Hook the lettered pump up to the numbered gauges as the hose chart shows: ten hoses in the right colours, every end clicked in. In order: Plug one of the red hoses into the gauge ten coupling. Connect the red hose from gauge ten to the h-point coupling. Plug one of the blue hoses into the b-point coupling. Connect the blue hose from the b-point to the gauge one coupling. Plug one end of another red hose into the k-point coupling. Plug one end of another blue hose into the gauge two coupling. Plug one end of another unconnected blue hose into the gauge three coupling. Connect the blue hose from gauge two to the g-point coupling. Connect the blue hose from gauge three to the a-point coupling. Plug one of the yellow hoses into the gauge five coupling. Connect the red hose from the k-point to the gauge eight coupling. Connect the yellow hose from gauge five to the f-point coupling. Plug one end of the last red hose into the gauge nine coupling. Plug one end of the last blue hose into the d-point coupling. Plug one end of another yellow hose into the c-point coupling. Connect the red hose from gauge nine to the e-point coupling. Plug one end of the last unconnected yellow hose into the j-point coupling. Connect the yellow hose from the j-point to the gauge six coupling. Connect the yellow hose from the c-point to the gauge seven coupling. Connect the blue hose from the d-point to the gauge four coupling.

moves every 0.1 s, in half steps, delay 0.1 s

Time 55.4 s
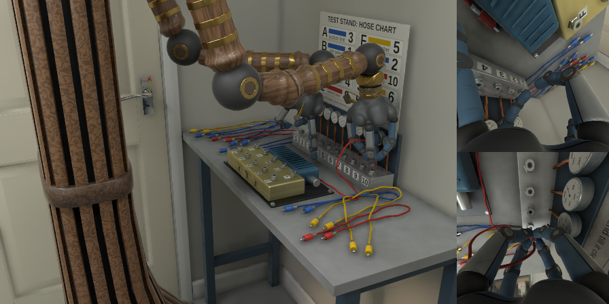C523 R602634565514599504592489462008t500487678i514500679m500514679r486500679e504566506 L553635634476585547411500455017t500518662i645500658m500481663r354500657e466563614

hold
hold
R496506499
R494514499
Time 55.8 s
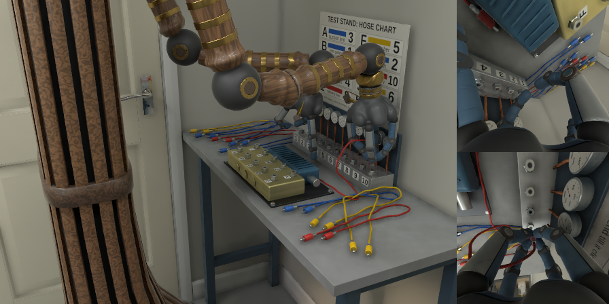C523 R602634565514599504592489462008t500487678i514500679m500514679r486500679e504566506 L552635634476585547411500455017t500518662i645500658m500481663r354500657e466563614

R496514501
R498510500
R498508500
R496508501
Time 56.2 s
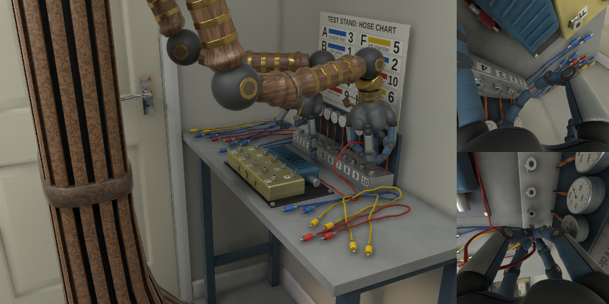C523 R602637565514599504592489462008t500487678i514500679m500514679r486500679e503566506 L552635634476585547411500455017t500518662i645500658m500481663r354500657e466563614

hold
hold
hold
R498506500 L498498500
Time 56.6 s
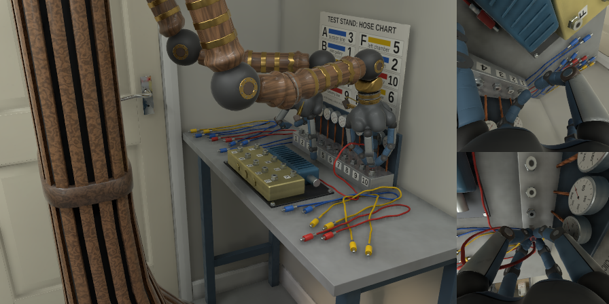C523 R602638565514599504592488462008t500487678i514500679m500514679r486500679e503566506 L552635634476585547411500455017t500518662i645500658m500481663r354500657e466563614

R498510500
R498510500
R496512501
R496514501
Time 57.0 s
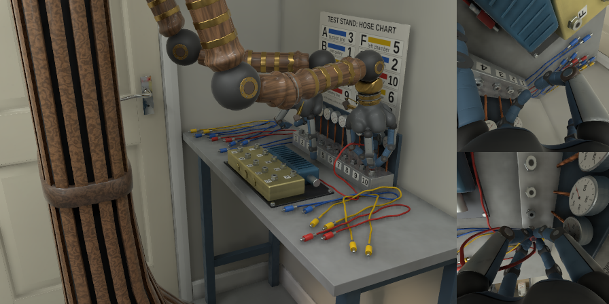C523 R602638565514599504592488462008t500487678i513500679m500514679r486500679e504566506 L552635634476585547411500455017t500518662i645500658m500481663r354500657e466563614

R496516501
hold
hold
hold
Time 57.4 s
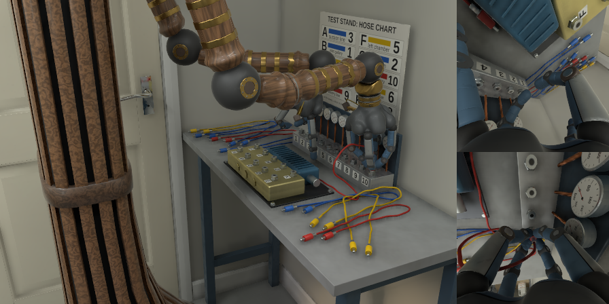C523 R602640565514599504592488462008t500487678i513500679m500514679r486500679e504566506 L552635634476585547411500455017t500518662i645500658m500481663r354500657e466563614

R496504501
R496500501
R496498501
R496494501
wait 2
